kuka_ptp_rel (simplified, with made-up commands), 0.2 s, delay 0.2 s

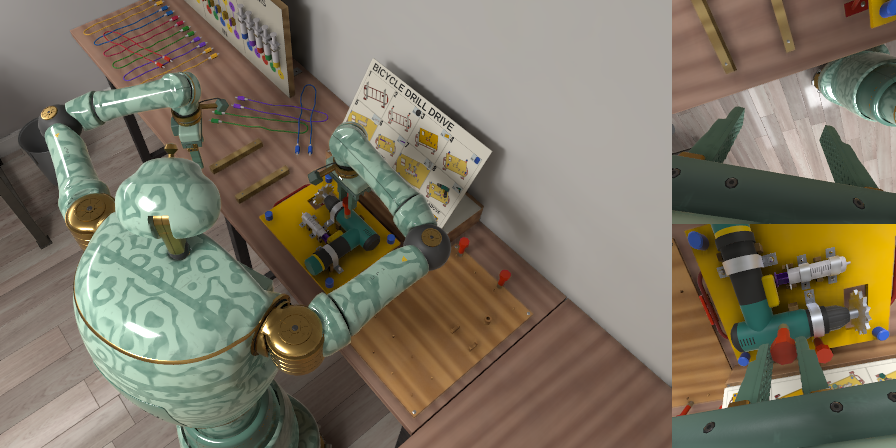R joints 96 27 -83 95 132 -120 -51, 478 -100 212, 0 0 -100, 33 94 -1, 25. L joints 94 65 -77 118 138 -125 46, 407 302 226, 0 0 -100, -78 -62 0, 81. Torso joints 364. Base. Camera -256 -516 1349, 48 29 -83, 52 -85 0

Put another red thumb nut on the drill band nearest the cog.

R: PTP_REL {A1 -3.59, A2 -2.13, A3 0.42, A4 -0.40, A5 -4.44, A6 1.15, A7 -3.71}
R: GRIP(15.5)
L: PTP_REL {A1 0.10, A2 -0.09, A3 -0.05, A4 0.09, A5 0.07, A6 -0.06, A7 0.22}
